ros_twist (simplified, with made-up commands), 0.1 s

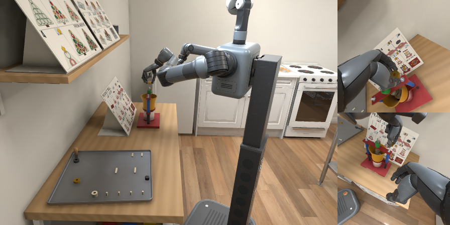R 514 -257 272, -32 13 -94, 83 51 -21, 40, tips 17 18 124, 26 75 125, 6 75 124, -15 75 121. L 637 -77 269, 1 1 -100, -88 -48 -2, 21, tips 17 -26 123, 25 -64 125, 6 -64 124, -14 -43 56. Base. Camera -258 1271 739, 44 -81 -40, -87 -49 3

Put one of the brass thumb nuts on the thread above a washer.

right_twist: {linear: {x: 0.000, y: 0.000, z: 0.000}, angular: {x: 0.00, y: 0.00, z: 0.00}}
right_gripper: {position: 0.040}
right_thumb: {thumb_x: 0.000, thumb_y: 0.000, thumb_z: 0.000}
right_index: {index_x: 0.000, index_y: 0.000, index_z: 0.000}
right_middle: {middle_x: 0.000, middle_y: 0.000, middle_z: 0.000}
right_ring: {ring_x: 0.000, ring_y: 0.000, ring_z: 0.000}
left_twist: {linear: {x: -0.001, y: 0.004, z: -0.047}, angular: {x: 0.00, y: 0.00, z: 0.00}}
left_gripper: {position: 0.006}
left_thumb: {thumb_x: 0.000, thumb_y: 0.000, thumb_z: 0.000}
left_index: {index_x: 0.000, index_y: 0.000, index_z: 0.000}
left_middle: {middle_x: 0.000, middle_y: 0.000, middle_z: 0.000}
left_ring: {ring_x: 0.000, ring_y: 0.000, ring_z: 0.000}
cmd_vel: {linear: {x: 0.000, y: 0.000}, angular: {z: 0.00}}
